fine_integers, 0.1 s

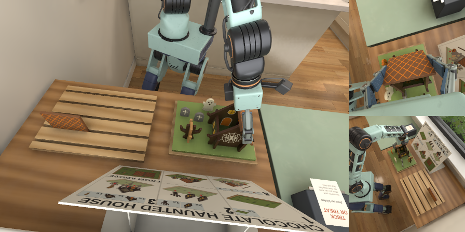R 386 426 96, -12 32 -94, 94 35 -1, 121. Camera 772 340 545, -54 -21 -81, -45 89 7
38615,42610,9617,-16170,-23355,-2755,12115

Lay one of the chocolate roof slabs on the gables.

38688,42541,9517,-16170,-23341,-2762,13800
